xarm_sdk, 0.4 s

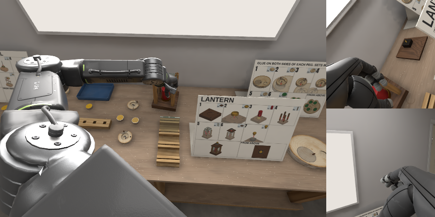R 509 -216 745, 37 69 -62, 92 -19 33, 81, tips 13 -10 103, 18 89 104, 3 89 105, -11 90 102, -24 88 86. L 497 316 236, 3 3 -100, -100 -6 -3, 22, tips 13 -22 104, 20 -56 105, 5 -57 105, -8 -33 56, -18 -33 50. Base. Head 39 51. Camera 113 48 706, 49 39 -78, 62 -78 0
right.set_servo_cartesian([508.9, -215.7, 745.2, 151.8, -45.3, 99.1])
right.set_gripper_position(850)
right.move_thumb(12.6, -10.3, 103.3)
right.move_index(17.7, 89.0, 104.3)
right.move_middle(3.3, 89.5, 105.3)
right.move_ring(-10.5, 89.9, 102.2)
right.move_little(-23.6, 87.9, 85.7)
left.set_servo_cartesian([497.3, 316.4, 236.2, -178.4, 1.7, -86.4])
left.set_gripper_position(230)
left.move_thumb(12.7, -22.1, 104.4)
left.move_index(20.0, -56.5, 105.4)
left.move_middle(5.4, -56.6, 105.2)
left.move_ring(-8.0, -33.4, 55.6)
left.move_little(-17.9, -32.8, 49.8)
base.move(0.0, 0.0, 0.0)
head.move(38.7, 50.8)

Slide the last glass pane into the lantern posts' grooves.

right.set_servo_cartesian([509.0, -215.5, 745.3, 151.8, -45.2, 99.1])
left.set_servo_cartesian([462.4, 298.4, 223.1, -178.8, -5.0, -68.9])
left.set_gripper_position(234)
left.move_thumb(12.8, -22.6, 104.6)
left.move_index(20.0, -57.1, 105.4)
left.move_middle(5.4, -57.1, 105.2)
left.move_little(-17.7, -32.8, 49.8)
base.move(0.0, -0.2, 0.0)
